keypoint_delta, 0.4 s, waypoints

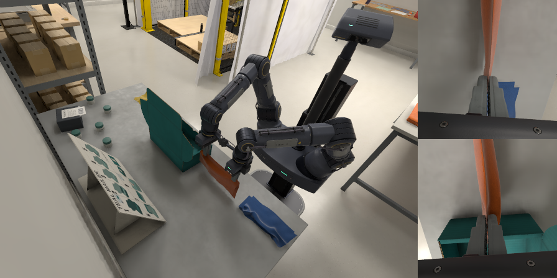R 63 751 692, 0 100 0, -74 0 -67, 2. L 186 750 557, 0 100 0, 74 0 67, 2. Base. Camera 885, 7 69 72, 99 -10 0

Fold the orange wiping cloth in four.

R510522502496500497502500503 L516523506485500488492498494 B500499500
